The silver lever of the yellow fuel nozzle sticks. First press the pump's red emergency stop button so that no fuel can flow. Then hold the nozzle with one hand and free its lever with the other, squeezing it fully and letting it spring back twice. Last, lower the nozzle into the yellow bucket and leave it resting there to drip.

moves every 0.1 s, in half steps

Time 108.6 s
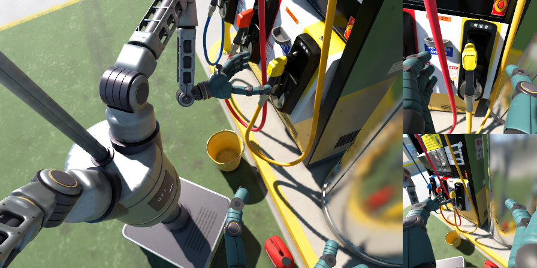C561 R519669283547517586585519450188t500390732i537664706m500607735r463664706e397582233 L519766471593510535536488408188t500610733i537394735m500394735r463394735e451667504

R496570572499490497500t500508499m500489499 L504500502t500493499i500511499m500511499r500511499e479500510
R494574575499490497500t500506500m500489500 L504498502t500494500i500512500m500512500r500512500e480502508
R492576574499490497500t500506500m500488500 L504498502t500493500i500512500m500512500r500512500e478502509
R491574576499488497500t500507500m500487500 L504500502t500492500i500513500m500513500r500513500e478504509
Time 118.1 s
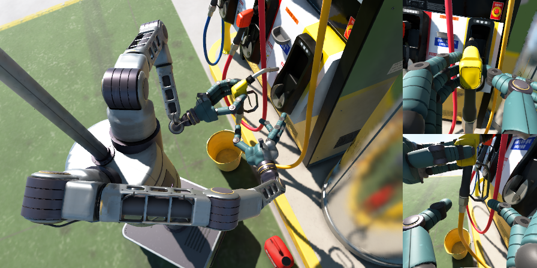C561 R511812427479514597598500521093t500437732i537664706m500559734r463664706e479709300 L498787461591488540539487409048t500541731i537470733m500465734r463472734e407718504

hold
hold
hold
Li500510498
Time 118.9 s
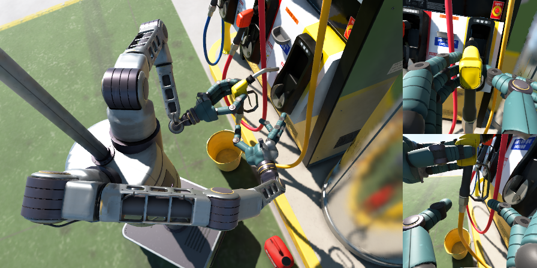C561 R511812427479514597598500521093t500437732i537664706m500559734r463664706e479709300 L498787462591488540539487409048t500541731i537470734m500465734r463472734e407718504

hold
hold
hold
R492498516
R487502536501502498500 L499492497498502499500
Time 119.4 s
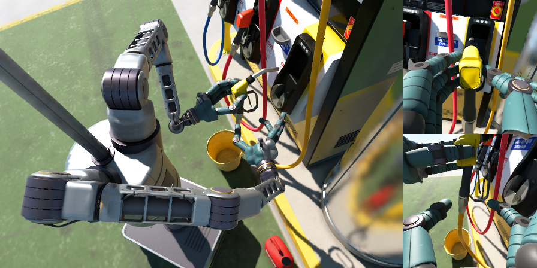C561 R511812429479514597598500521093t500437732i537664706m500559734r463664706e479710301 L498787461591488540539487409048t500541731i537470734m500465734r463472734e407718504

R477506560
R475508573501504498500
R473510578501506498500
R475506573
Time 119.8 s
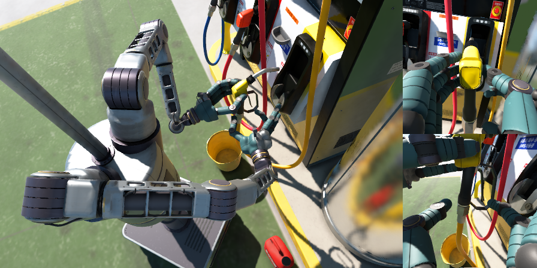C561 R506815445481513597598498519093t500437732i537664706m500559734r463664706e477714308 L498787462591488540538487409048t500541731i537470734m500465734r463472734e407717504

R478506563
R484504555498504499500
R487504545
R490500538
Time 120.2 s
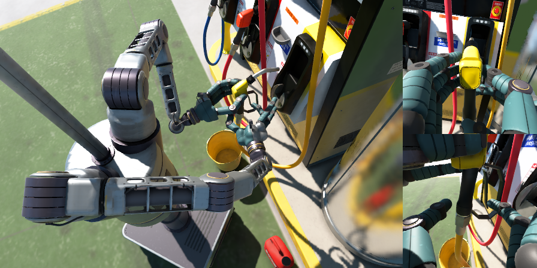C561 R504816456482513598598498518094t500437732i537664706m500560734r463664706e475717315 L498787462591488540538487409048t500541731i537470734m500465734r463472734e407718504

R493500528
R492498521500502500500
R495496511
hold
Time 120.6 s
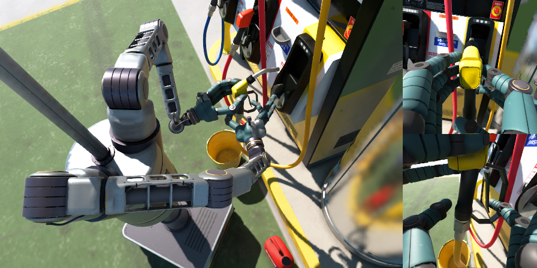C561 R503817460483513598598499518094t500437732i537664706m500560734r463664706e474719318 L498787461591488540538487409048t500541731i537470734m500465734r463472734e407718504

hold
Rt500503500m500497500
Rt500505500m500495500
Rt500501500m500499500
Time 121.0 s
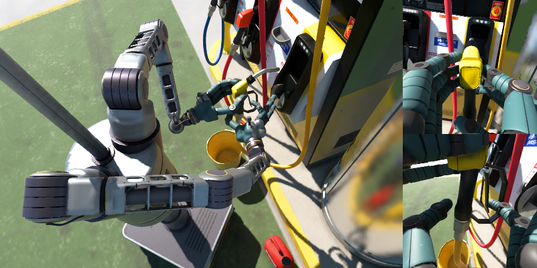C561 R503817460483513598598499517090t500439732i537664706m500558734r463664706e474719318 L498787461591488540538487409048t500541731i537470734m500465734r463472734e407718504

Rt500506499i500496504m500491499r500496504
Rt500512498i500490508m500481497r500490508
Rt500516497i500490508m500475495r500490508
Rt500509499i500490508m500483497r500490508
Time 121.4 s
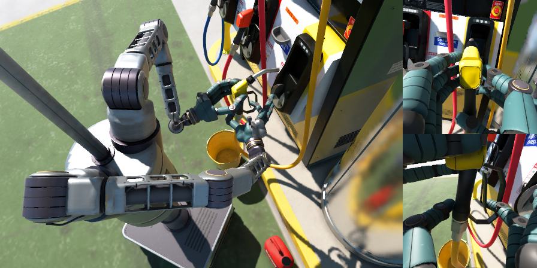C561 R503817460483513598598499517072t500448730i537655714m500549733r463655714e474719318 L498787461591489540538487409048t500541731i537470734m500465734r463473734e407717504

R490496497i500490507m500487498r500490507
R487496496501500498500t500504500i500490507m500491499r500490507
R484494496t500511498i500489507m500478495r500489507 L498492499
R482494496t500515497i500489507m500471493r500489507
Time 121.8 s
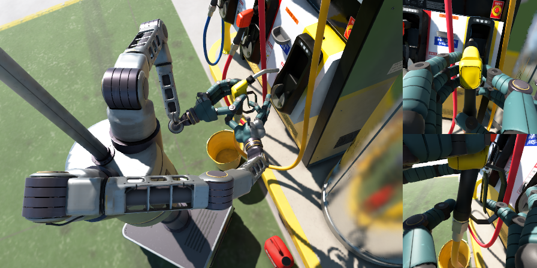C561 R502817460484513598599499517071t500450731i537644722m500549734r463644722e475719317 L498787461591489540538487409048t500541731i537469734m500465734r463473734e407717504

R481496497t500520496i500489506m500465491r500489506
R484496496t500522495i500489506m500466491r500489506e499500506
Rt500522495i500490505m500470492r500490505e499500511
R490496497i500491504m500474493r500491504
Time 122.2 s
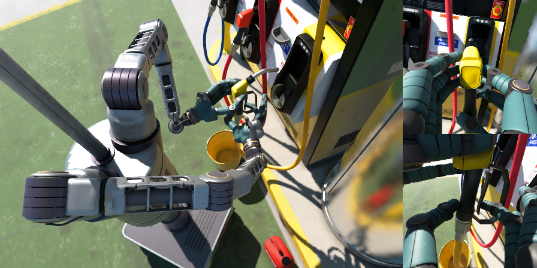C561 R500817459484513598599499516047t500459730i537631729m500534731r463631729e475718316 L498787461591489540539487409048t500542731i537470734m500465734r463473734e407717504

R492496498t500514497i500493503m500482496r500493503
Rt500514497
Rt500518495i500499501m500473492r500499501
hold
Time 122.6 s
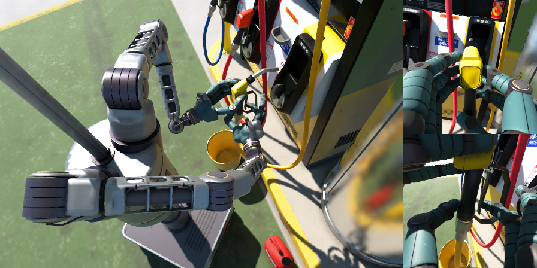C561 R500817459484513598599498516047t500460730i537624732m500536733r463624732e475718316 L498787461591489541539487409048t500542731i537470734m500465734r463473734e407718504

Rt500519495m500471492
Rt500518495m500474492
Rt500516496m500475493
Rt500514496i500499500m500477494r500499500
Rt500510497m500483496
R496496500t500504499i500501500m500494499r500501500
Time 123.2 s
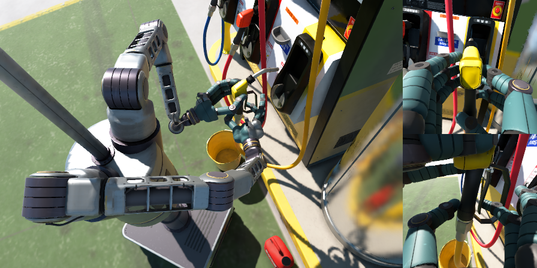C561 R500817459484513598599498516048t500461731i537624732m500537734r463624732e475718316 L498787461591489541539487409048t500542731i537470734m500465734r463473734e407718504

R498496499t500500499i500501500m500499500r500501500
R500494500t500500499m500498499
R502494501t500501499m500493498
R504494502t500502499m500491497
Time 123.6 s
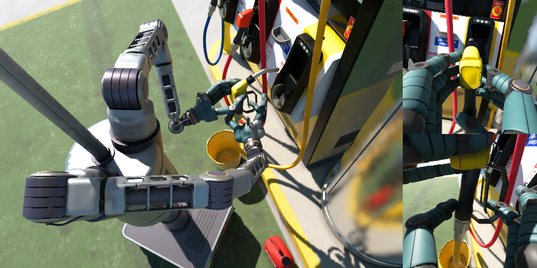C561 R502817460484513598599499517069t500454731i537625732m500551735r463625732e475718317 L498787461591489540539487409048t500542731i537470734m500465734r463473734e407717504

R506496501t500496500i500511494m500495498r500511494
Rt500489500i500522488m500501498r500522488
R501496498t500484500i500525485m500505499r500525485
Rt500484500i500523485m500506499r500523485
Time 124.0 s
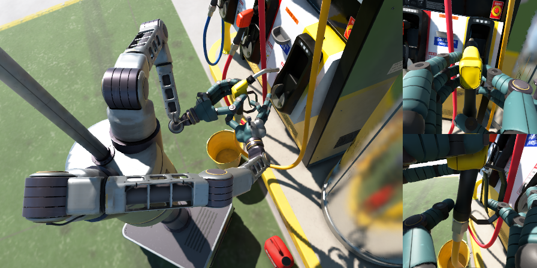C561 R503817460483513598598498517086t500441732i537648720m500556734r463648720e474719319 L498787461591489540538487409048t500541731i537470734m500465734r463473734e407717504

Rt500492500i500517487m500506499r500517487
Rt500499500i500512490m500503500r500512490
Rm500500501
Rt500502500i500506494m500499501r500506494
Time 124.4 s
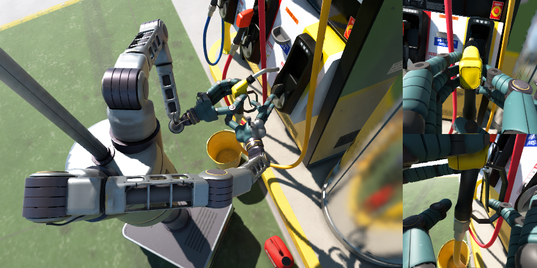C561 R503817460483513598598498517095t500437732i537658712m500560734r463658712e475719318 L498787461591488540538487409048t500541731i537470734m500465734r463472734e407717504

Rt500503500m500498500
Rt500505500i500506495m500495500r500506495
Rt500501500m500499500
Rt500506499i500503497m500490499r500503497
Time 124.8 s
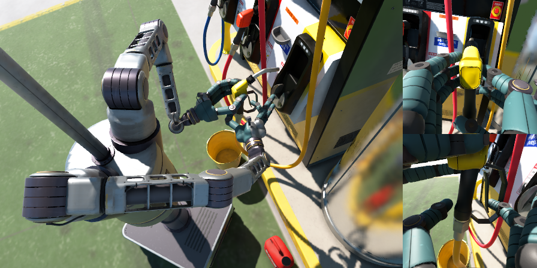C561 R503817460483513598598498517089t500440732i537661709m500557734r463661709e475719318 L498787461591488540538487409048t500541731i537470734m500465734r463472734e407718504

Rt500512499i500497503m500480497r500497503
Rt500516498i500491507m500474495r500491507
Rt500509499i500489508m500483497r500489508
R489496499t500505499i500490508m500489498r500490508
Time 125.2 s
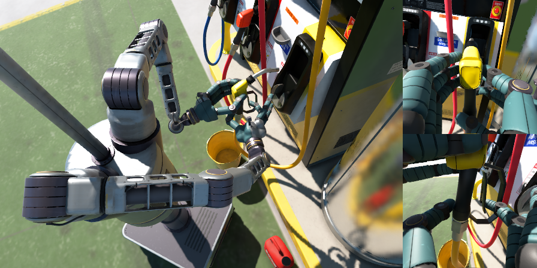C561 R503817460483513598598498517071t500448731i537650718m500548733r463650718e475719319 L498787461591489540538487409048t500541731i537470734m500465734r463473734e407717504

R486494497t500503499i500489507m500493498r500489507
R484494496t500511498i500489507m500481496r500489507
R484494496t500515497m500471493
R482496496i500491505m500469492r500491505
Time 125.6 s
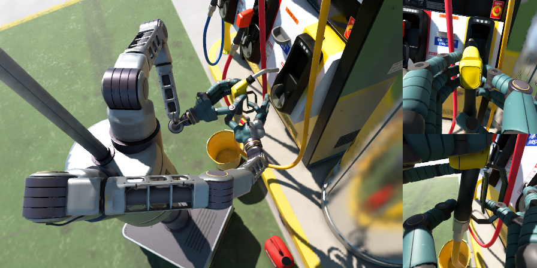C561 R502817460484513598599499517065t500452730i537639725m500545733r463639725e475718317 L498787461591489540539487409048t500542731i537470734m500465734r463473734e407717505

R481496497t500522495i500492504m500465490r500492504
Rt500522495i500493504m500469491r500493504
Rt500521495i500494503m500471492r500494503
Rt500517496i500494503m500477495r500494502
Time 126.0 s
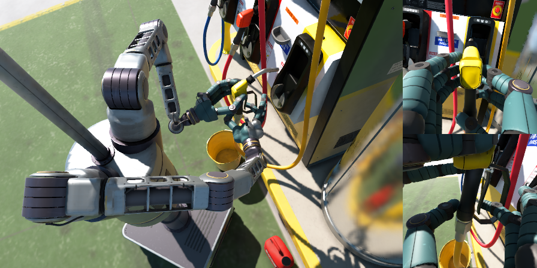C561 R500817460484513598599498516047t500460730i537630730m500535731r463630730e475718316 L498787461591489541539487409048t500542731i537470734m500465734r463473734e407717504

Rt500517496i500496501m500476494r500496501
Rt500519495i500497501m500472492r500496501
Rt500520495i500497501m500470491
Rt500519495
Rt500518495m500472492
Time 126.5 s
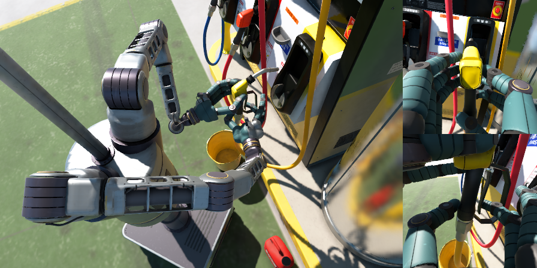C561 R500817459484513598599498516046t500461731i537625732m500536733r463624732e475718316 L498787462591489541539487409048t500542731i537470734m500465734r463473734e407718504

Rt500516495m500474492
Rt500514496m500476494
Rt500513496m500478494
Rt500512497m500479495
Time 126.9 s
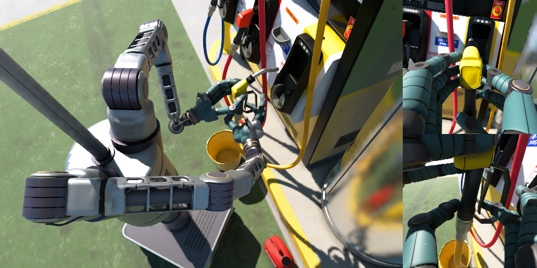C561 R500817459484513598599498516047t500461731i537624732m500536733r463624732e475718316 L498787461591489541539487409048t500542731i537470734m500465734r463473734e407718504

Rm500480495
Rt500508498m500485497
R496494500t500503499m500494499
R498494499t500500499m500499500
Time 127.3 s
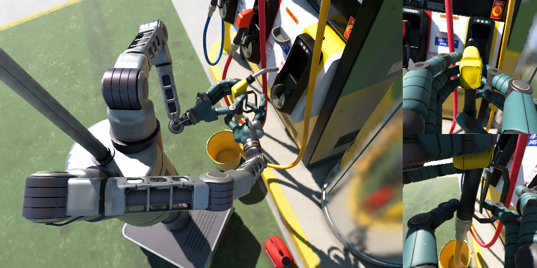C561 R500817459484513598599499516057t500458731i537624732m500543735r463624732e475718316 L498787461591489541539487409048t500542731i537470734m500465734r463473734e407718504

R500494500t500500499m500497498
R502494501t500501499m500493498
R504494502t500502499m500490497
R505494503t500496500i500511494m500495498r500511495
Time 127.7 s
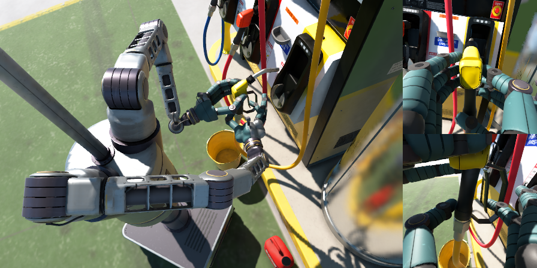C561 R502817460483513598599499517070t500453732i537624732m500552736r463624732e475718317 L498787461591489540539487409048t500542731i537470734m500465734r463473734e407717504

R504496502t500490500i500522488m500501498r500525486
Rt500484499i500522487m500505498r500526485
Rt500484500i500521486m500506499r500525484
Rt500492500i500517488m500506499r500515489
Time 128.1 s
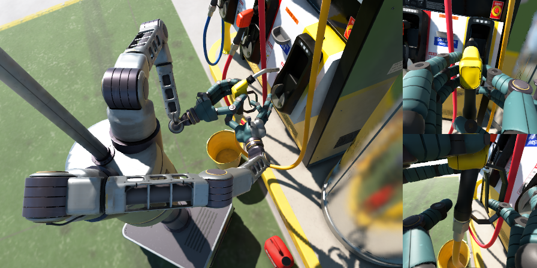C561 R503817460483513598598498517093t500437731i537651717m500558734r463656714e474719319 L498787461591488540538487409048t500541731i537470734m500465734r463472734e407717504

R499494497t500499500i500513491m500503500r500511491
Ri500509493m500501501
Rt500501500i500505496
R497496496r500502498
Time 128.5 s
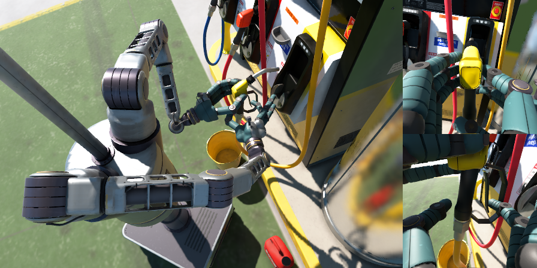C561 R503817460483513598598498517095t500437731i537663708m500560734r463663708e475719318 L498787461591488540538487409048t500541731i537470734m500465734r463472734e407718504

R502494483
R508490466 L496490498
R512482444502498501500 L497486496
R511480432t500503500m500497500 L498482495
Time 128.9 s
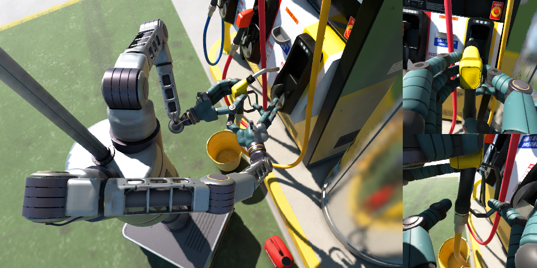C561 R505815452483513598598498517094t500437731i537664707m500560735r463664706e476717313 L498786461591488540538487409048t500541731i537470734m500465734r463472734e407717504

R496486436498502499500t500508500m500492500 L497474496496502498500
R477500448493506496500t500512500m500488500e512466448 L496466496496506498500
R461528452488508496500t500512500m500488500 L496460489495508497500
R459558448485510495500t500511500m500488500 L497460483495508497500
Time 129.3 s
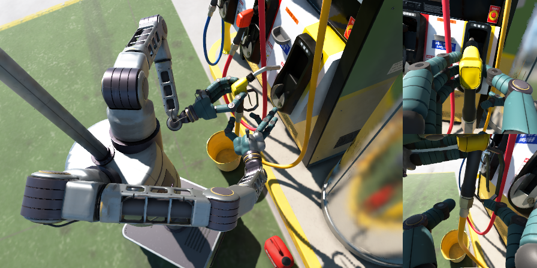C561 R501819440489520597599497511071t500448732i537664707m500548735r463664706e478710300 L498780460592488537535485408048t500541731i537470734m500465734r463472734e408713506

R459578444485510495500t500501500m500499500 L499458479496508496500
R462580446485510495500t500506499i500498502m500490498r500497503 L498458477495510493500
R469578449483510494500t500502500i500500499m500498500r500500501 L496460480493510492500
R475572461479510492500t500504500i500500499m500496500e485526463 L494468486493510492500
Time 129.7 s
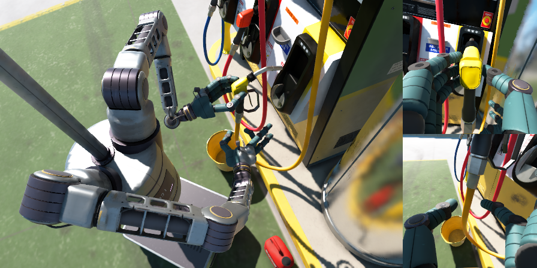C561 R495837429499530595600493503059t500453731i537662708m500541734r463664707e475718288 L498774456594487532530482406048t500541731i537470734m500465734r463472734e409708508

R487556489481510493500t500504501r500501499e488522488 L490476493491508491500
R499542520485506495500m500496500 L490484497491504491500t500477493i500509498m500512497r500514495
R504534542487504494500t500504500i500501500m500496500 L491488500492502489500
R507528548490504493500t500505500m500496500 L491492500494502490500
